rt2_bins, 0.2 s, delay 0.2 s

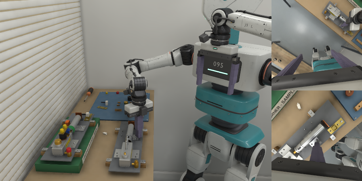R 436 -200 34, 0 0 -100, -99 11 0, 0. L 290 78 324, 0 0 -100, 0 -100 0, 128. Base. Camera 1098 562 664, -60 -71 -37, -76 65 0

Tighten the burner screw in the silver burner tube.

0 128 128 128 128 128 199 255 128 128 128 128 128 128 0 128 128 128
